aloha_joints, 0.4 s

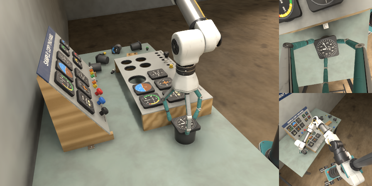R joints 39 86 -75 115 69 -60 -45, 368 -497 873, 0 0 -100, 16 99 0, 89, tips 0 -52 199, 43 26 199, -44 26 199. Torso joints 509. Base. Camera 988 -411 1392, -79 -31 -53, -32 94 -8
[0.681, 1.496, -1.312, 2.014, 1.202, -1.042, -0.794, 0.51, 0.000, -0.052, 0.199, 0.043, 0.026, 0.199, -0.044, 0.026, 0.199, 0.509, 0.000, 0.000, 0.000]

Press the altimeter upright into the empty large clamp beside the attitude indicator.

[0.716, 1.703, -1.255, 2.233, 1.296, -1.092, -0.789, 0.43, 0.000, -0.021, 0.194, 0.008, 0.004, 0.191, -0.008, 0.003, 0.191, 0.509, 0.000, 0.000, 0.000]
